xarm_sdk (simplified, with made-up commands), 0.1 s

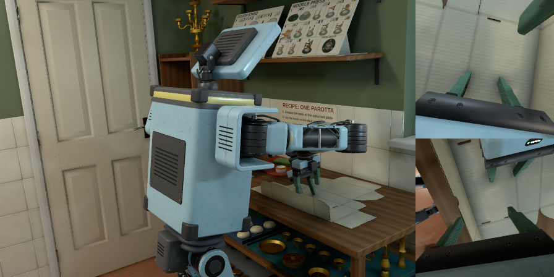R 435 -49 95, 9 1 -100, 100 1 9, 98. L 512 25 18, 1 -44 -90, -100 0 -1, 59. Base. Camera -680 -1137 650, 50 84 -21, 85 -53 -7
right.set_servo_cartesian([435.4, -49.1, 94.9, 174.8, -0.2, 90.7])
right.set_gripper_position(761)
left.set_servo_cartesian([511.8, 25.0, 17.9, -179.5, -25.9, -90.3])
left.set_gripper_position(458)
base.move(0.0, 0.0, 0.0)

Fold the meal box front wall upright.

right.set_servo_cartesian([461.7, -49.0, 83.2, 171.8, -0.2, 90.3])
right.set_gripper_position(757)
left.set_servo_cartesian([508.2, 24.8, 4.9, -179.6, -25.3, -90.5])
left.set_gripper_position(464)
